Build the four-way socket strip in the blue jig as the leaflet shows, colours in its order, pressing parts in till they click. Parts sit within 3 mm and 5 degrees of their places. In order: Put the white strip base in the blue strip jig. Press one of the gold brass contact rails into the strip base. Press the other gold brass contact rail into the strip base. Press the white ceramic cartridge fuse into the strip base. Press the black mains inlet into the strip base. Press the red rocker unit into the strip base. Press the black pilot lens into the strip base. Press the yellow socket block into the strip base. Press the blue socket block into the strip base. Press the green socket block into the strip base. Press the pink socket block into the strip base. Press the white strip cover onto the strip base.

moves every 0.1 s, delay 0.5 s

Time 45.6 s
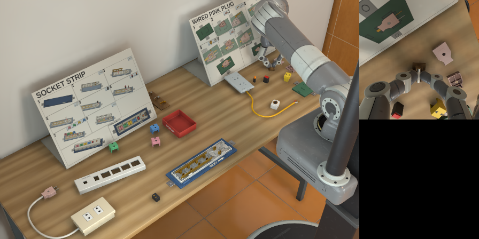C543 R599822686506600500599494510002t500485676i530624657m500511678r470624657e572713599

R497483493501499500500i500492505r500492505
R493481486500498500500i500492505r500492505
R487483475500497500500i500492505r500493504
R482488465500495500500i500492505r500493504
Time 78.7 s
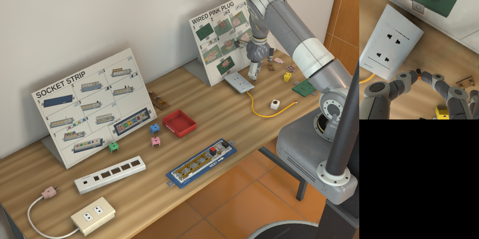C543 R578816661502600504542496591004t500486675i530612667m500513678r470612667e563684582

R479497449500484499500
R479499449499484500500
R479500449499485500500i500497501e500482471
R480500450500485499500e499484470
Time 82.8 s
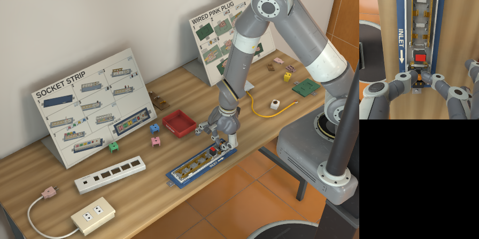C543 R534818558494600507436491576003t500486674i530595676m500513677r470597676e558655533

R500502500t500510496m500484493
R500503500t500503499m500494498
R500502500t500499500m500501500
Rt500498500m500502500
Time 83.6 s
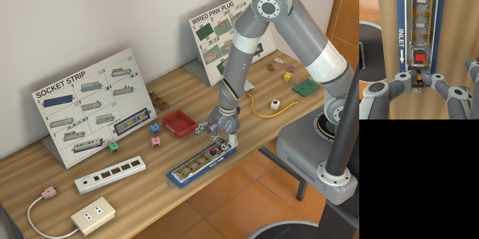C543 R534818558494600507436491577005t500485675i530595676m500513678r470597676e558655532

Rt500493501i500517490r500516490
Ri500515490r500516489
R501495500t500494502i500513490r500512491
R501489500t500489502i500511492m500504500r500509492
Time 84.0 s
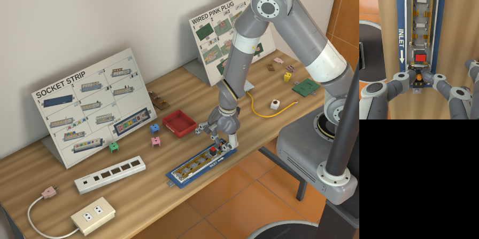C543 R534818558494600507436491576014t500481675i530597675m500518678r470599675e558655532

R503482502
R506478508500499499500t500497500
R514482519499498499500i500501499r500502498e515489498
R522488530499497499500t500502500
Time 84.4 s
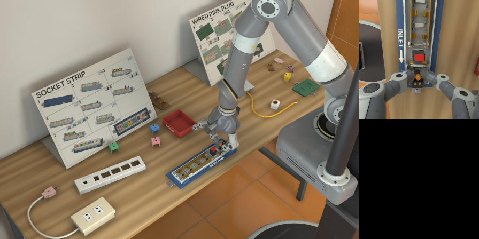C543 R534817558494600507436491577022t500477675i530618662m500522678r470620661e558654532

R527493539500496499500
R531496542500496499500
R532498542499496499500
R531499543499496499500
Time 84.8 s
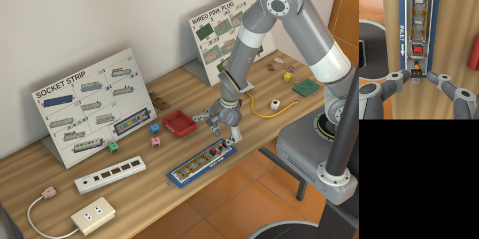C543 R537809562495600506435492575032t500470676i530624657m500526678r470624657e565649528

R531500543500496499500
R532501543500496500500
R531500542500496500500
R532500543500496499500
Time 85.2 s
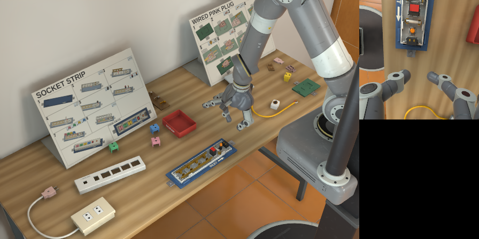C543 R551807580495600505430493571031t500471676i530624657m500526678r470624657e572648541

R531500543500496499500
R531500542500496499500
R532500542500496499500e510510523
R531500543500496499500
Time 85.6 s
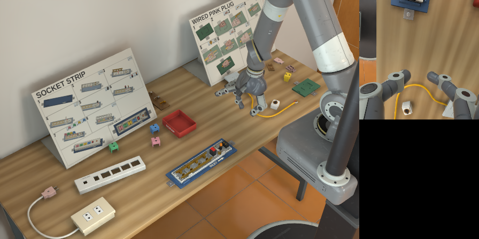C543 R565807599495600504425494566031t500472676i530624657m500526678r470624657e580649555

R530500542500496499500
R532500542500496499500
R532500543500495499500
R531500543500495499500
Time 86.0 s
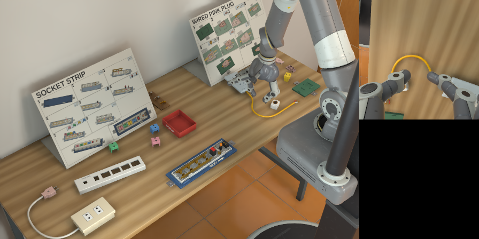C543 R579807618496600503421495561031t500472676i530624657m500526678r470624657e587653566

R530500542500496499500
R531501541500496499500
R529502538500496499500
R525504534501496500500e510519519
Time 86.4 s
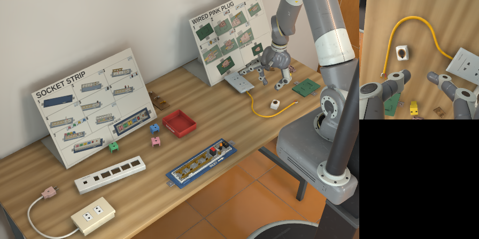C543 R592807635497600502417497556031t500472676i530624657m500526678r470624657e591657574

R519506528501497500500e508518516
R514507521501498499500
R509508512
R503509504
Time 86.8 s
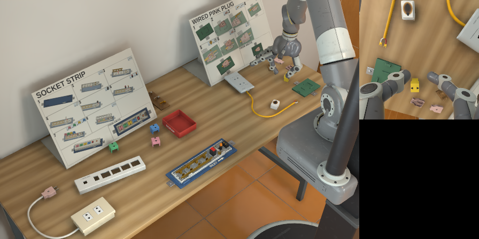C543 R607807655499600500413499549031t500472676i530624657m500526678r470624657e600667587

R500506500500500500500
hold
hold
R500504500
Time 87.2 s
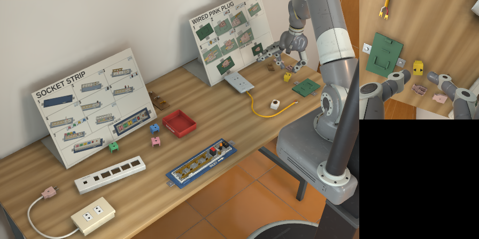C543 R614811665499600501411499546031t500472676i530624657m500526678r470624657e603674593

R500509500
R500512501
R500513501t500505500m500496500
R500512500t500506500m500495500
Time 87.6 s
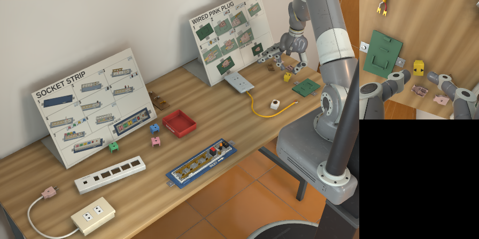C543 R614812665499600500411499546031t500472676i530624657m500526678r470624657e603675594

R500509499
Rt500506500m500495500
Rt500501500m500499500
R500500500t500510496i500497502m500485494r500498502
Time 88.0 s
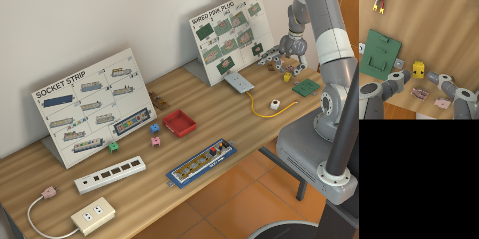C543 R614817665499600500411499546030t500472676i530624657m500525678r470624657e603678596

Rt500520491i500493506m500470486r500495504
Rt500528486i500493506m500459477r500493506
Rt500526487i500492506m500460478r500492506
R500499500t500526488i500492506r500492506
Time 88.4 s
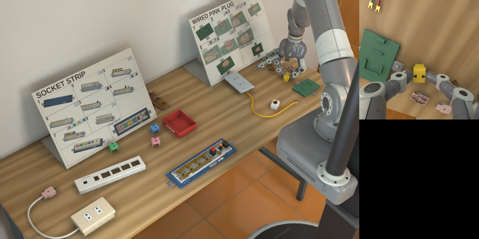C543 R614819665499600501411499546021t500477676i530624657m500522678r470624657e603679597

R500494500i500492506r500492506
R500487499i500492505r500492505
R498480496500497500500i500492505r500492505
R494475493500493500500i500492505r500492505
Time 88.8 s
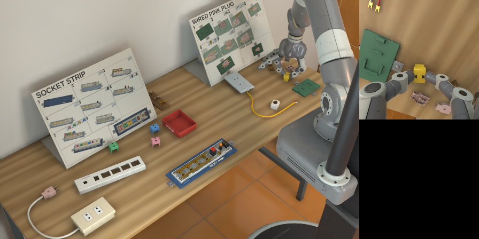C543 R614820665499600501411499546017t500480675i530617663m500520677r470618662e603679597

R485475482500487500500i500492505r500492504
R476479471500481500500i500492504r500492504
R470486463500476500500i500495502r500493504
R467493459499474500500
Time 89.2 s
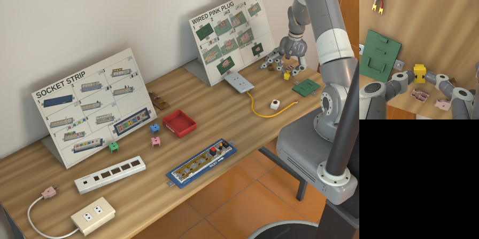C543 R614814664499600501411499545017t500480675i530607670m500520677r470608668e603676594

R467497458499473500500i500496501r500495503
R466499457499474500500e491483480
R465500457499474500500e490486481
R465500457499474500500e492487482
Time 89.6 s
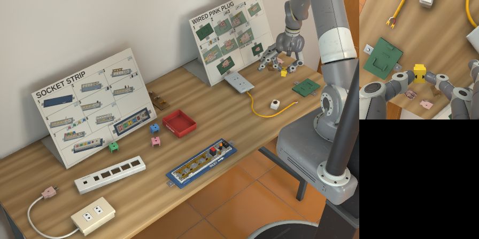C543 R604805653499600501402498518017t500480675i530598675m500520677r470599673e602664584

R466500457499474500500e492488482
R466500457499473500500e492490483
R466500457499473500500e491491484
R466500457499474501500e490492484
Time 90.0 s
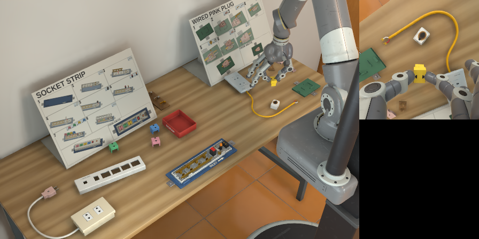C543 R588804634499600500403499477017t500480675i530594676m500520677r470595676e599656575

R466500458500474501500e489493484
R466500457500474500500
R466499457499474500500
R466500457499474500500
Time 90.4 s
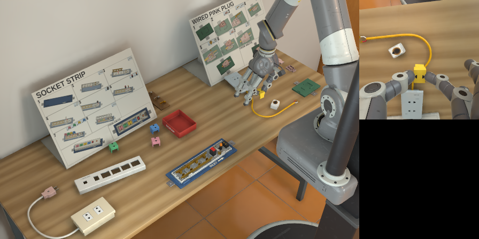C543 R573805614499600499421499439017t500480675i530594676m500520677r470595676e595651567

R466500458499474500500
R466500457499474500500
R465500457499474501500
R465500457499473501500
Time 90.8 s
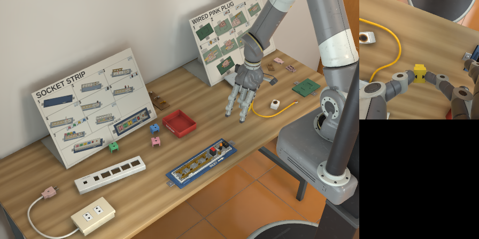C543 R557804595499600499452499412017t500480675i530594676m500520677r470595676e589648560

R466500457499473500500
R466500457500474500500
R466501457500474500500
R467502458499474500500e479506487
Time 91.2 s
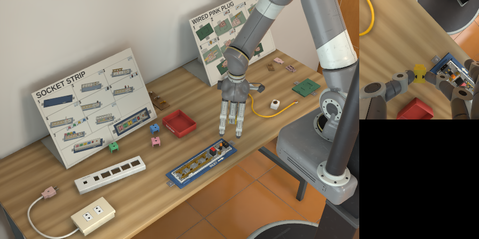C543 R542804576500600498491498400017t500480675i530594676m500520677r470595676e582648554

R468504461499475501500e478508488
R473507465500478501500e479510492
R479511474500485501500
R486514483499491500500
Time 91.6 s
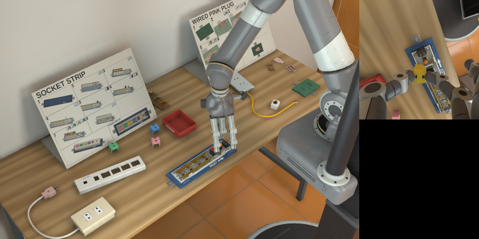C543 R527805557502600498533498405017t500480675i530594676m500520677r470595676e574650549

R493514492
R498511498500499501500
R501506500
hold
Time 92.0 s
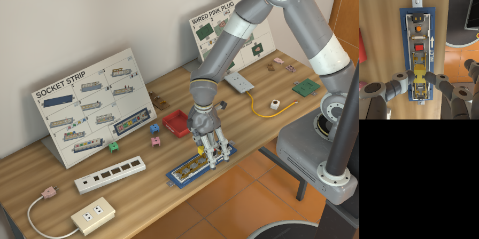C543 R514808542502600498561498421017t500480675i530594676m500520677r470595676e564654545

hold
R500503501498500500500
R500506502497500499500
R500507502
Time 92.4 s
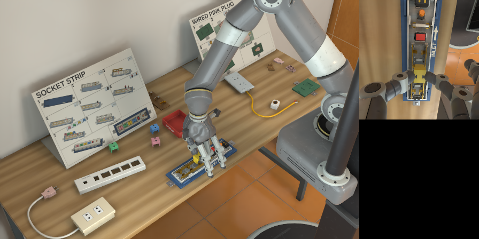C543 R512813540502600498564497424017t500480675i530594676m500520677r470595676e560658545

R499506501
R500505500
R500504500
R500503500
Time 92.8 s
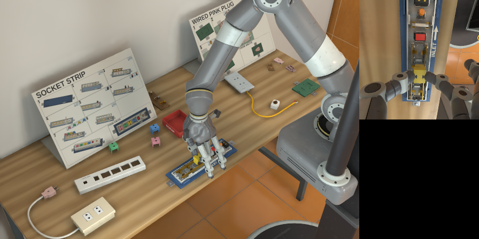C543 R512814540502600496564495424017t500480675i530594676m500520677r470595676e559659548

R500503500
R500504500
R500506500
R501509500
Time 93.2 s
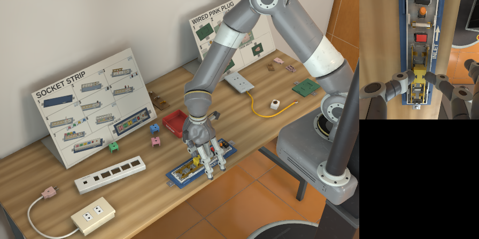C543 R512817540503600495564495424017t500480675i530594676m500520677r470595676e557661548

R501511500t500524489
Rt500525488m500460479
hold
hold
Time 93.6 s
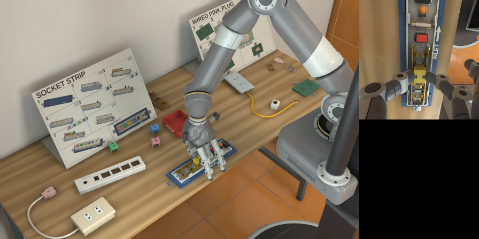C543 R512818540502600495564495424017t500480675i530594676m500520677r470595676e557661548

R501502499
R501496499
R501496500
hold
hold
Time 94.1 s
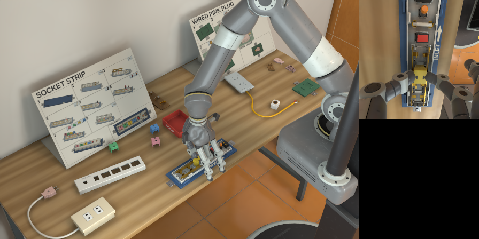C543 R512818540502600496564495424017t500481674i530594676m500521677r470595676e556662549

hold
hold
R500502500t500519492m500469486
R500504500t500507498m500489497
